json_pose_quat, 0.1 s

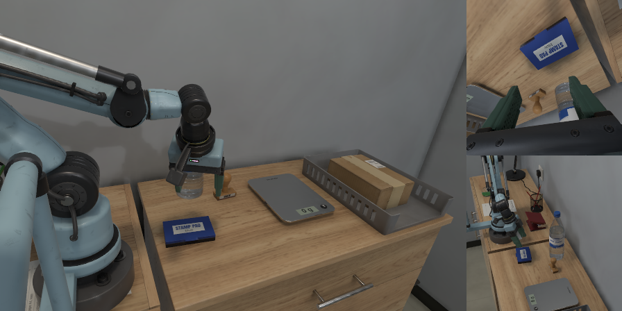R 226 59 131, 17 33 -93, -88 47 0, 74. Camera 51 -443 450, 41 81 -42, 91 -41 8
{"arm": {"position": [0.226, 0.059, 0.131], "rotation": [0.162, -0.503, 0.843, 0.098], "gripper": 0.074}}

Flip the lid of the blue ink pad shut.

{"arm": {"position": [0.229, 0.060, 0.143], "rotation": [0.173, -0.502, 0.841, 0.104], "gripper": 0.094}}
